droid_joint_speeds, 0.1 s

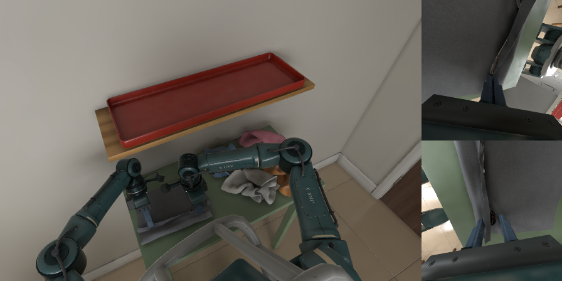R joints 100 26 -103 95 -76 84 -24, 443 -79 39, -11 0 -99, 99 1 -11, 34. L joints 88 13 -97 58 118 -107 -43, 461 85 24, -57 0 -82, -82 0 57, 2. Torso joints 250. Base. Camera 53 44 836, 60 -29 -75, -44 -90 -1

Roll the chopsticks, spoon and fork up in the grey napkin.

[-0.04, -0.05, 0.04, -0.23, 0.10, 0.08, -0.19, 0.69, 0.11, -0.02, -0.22, -0.01, 0.18, 0.09, -0.06, 0.97, -0.001, 0.000, 0.000, 0.00]
